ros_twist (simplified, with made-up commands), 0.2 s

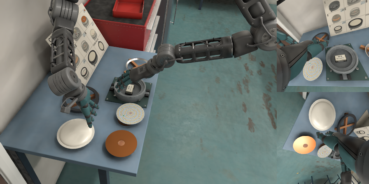R 388 87 161, -44 74 -51, -15 -62 -77, 41, tips 69 88 87, 34 138 102, 6 149 108, -22 138 105. L 143 79 126, -20 -9 -98, -62 78 5, 36, tips 67 -89 86, 33 -136 104, 6 -144 112, -21 -136 106. Base. Camera 827 456 825, -63 -34 -69, -52 85 5

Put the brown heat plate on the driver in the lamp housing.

right_twist: {linear: {x: 0.005, y: 0.015, z: -0.010}, angular: {x: 0.00, y: 0.00, z: -0.15}}
right_gripper: {position: 0.041}
right_thumb: {thumb_x: 0.000, thumb_y: 0.000, thumb_z: 0.000}
right_index: {index_x: -0.002, index_y: -0.005, index_z: 0.005}
right_middle: {middle_x: 0.000, middle_y: 0.010, middle_z: -0.010}
right_ring: {ring_x: 0.000, ring_y: 0.007, ring_z: -0.004}
left_twist: {linear: {x: 0.092, y: 0.106, z: 0.030}, angular: {x: 0.05, y: 0.41, z: 0.57}}
left_gripper: {position: 0.040}
left_thumb: {thumb_x: 0.017, thumb_y: 0.013, thumb_z: 0.004}
left_index: {index_x: 0.007, index_y: -0.034, index_z: -0.028}
left_middle: {middle_x: 0.000, middle_y: -0.046, middle_z: -0.040}
left_ring: {ring_x: -0.005, ring_y: -0.042, ring_z: -0.035}
cmd_vel: {linear: {x: 0.000, y: 0.000}, angular: {z: 0.00}}
